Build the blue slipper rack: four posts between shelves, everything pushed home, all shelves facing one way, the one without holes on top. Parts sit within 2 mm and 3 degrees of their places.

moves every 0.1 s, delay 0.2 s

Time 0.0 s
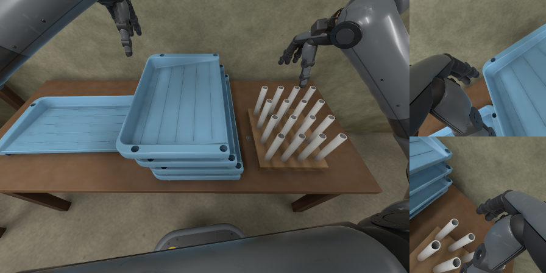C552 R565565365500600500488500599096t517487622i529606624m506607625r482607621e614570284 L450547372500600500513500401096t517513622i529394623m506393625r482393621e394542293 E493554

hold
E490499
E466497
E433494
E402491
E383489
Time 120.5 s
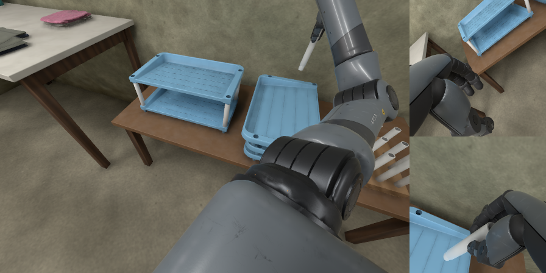C548 R601553423500600499555500583012t517534622i525562624m506563624r486543556e583555331 L372545283500600500467500405047t517485623i526422624m506421624r485422621e382554197 E450550

R499499499 B571503546
L500499499 B570503547
B568503546
B565503543
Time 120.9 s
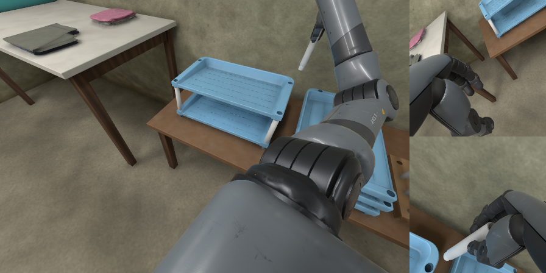C548 R601553423500600499555500583012t517534622i525562624m506563624r486543556e583555331 L373545283500600500467500405047t517485623i526422624m506421624r485422621e382554197 E450550

B562503540
R501499499 B557502537
B551502533
B545502529
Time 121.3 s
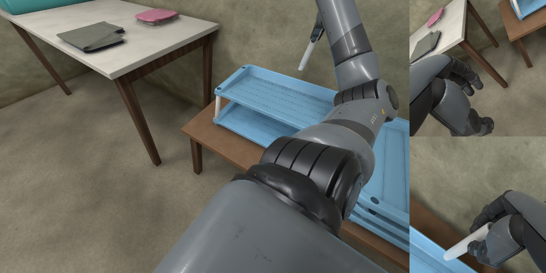C548 R601553423500600499555500583012t517534622i525562624m506563624r486543556e585555330 L373545283500600500467500405047t517485623i526422624m506421624r485422621e383554197 E450550

B538501525
B530501518
R502500499 L502499500 B522501514
R503500498 B514501509
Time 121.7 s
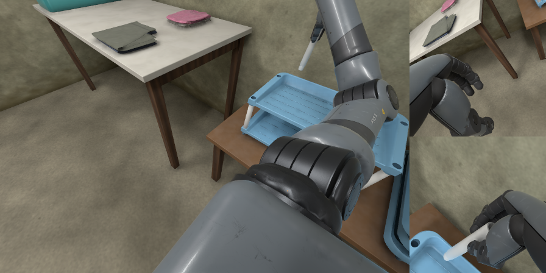C548 R602553423500600499555500583012t517534622i525562624m506563624r486543556e587555328 L373545283500600500467500405047t517485623i526422624m506421624r485422621e384554197 E450550

B506501504
hold
hold
L500500500
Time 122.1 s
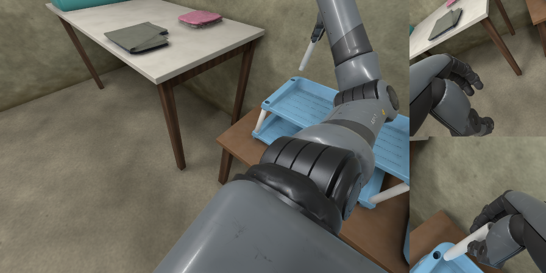C548 R602553422500600499555500583012t517534622i525562624m506563624r486543556e589555327 L373545283500600500467500405047t517485623i526422624m506421624r485422621e385554197 E450550

hold
hold
hold
hold
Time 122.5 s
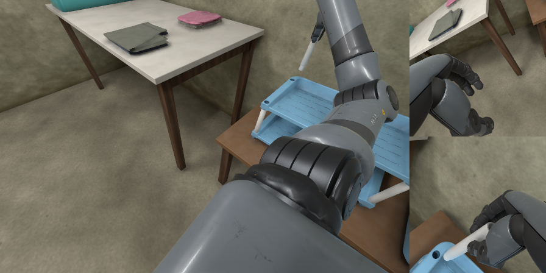C548 R602553422500600499555500583012t517534622i525562624m506563624r486543556e588555327 L373545283500600500467500405047t517485623i526422624m506421624r485422621e385554197 E450550

Rt509543474i498474488m500474484
hold
R501500501 B500500500
R507502507500502500500
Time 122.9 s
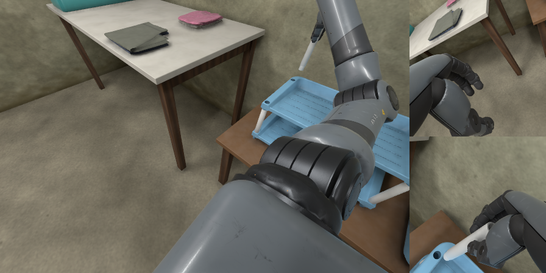C548 R602553422500600499555500583012t517534622i525562624m506563624r486543556e588555327 L373545283500600500467500405047t517485623i526422624m506421624r485422621e385554197 E450550

R512505513500503500500
R509517510
R504527504
R501521500
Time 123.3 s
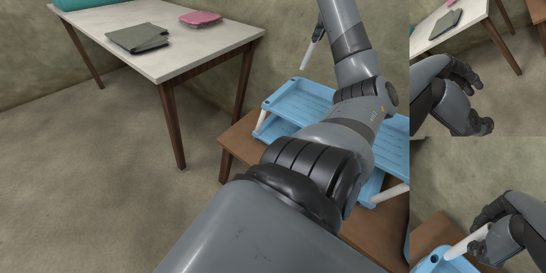C548 R605554426500600499557501582012t517534622i525562624m506562624r486543556e587554328 L373545283500600500467500405047t517485623i526422624m506421624r485422621e385554197 E450550

hold
hold
hold
R494503498501501500500
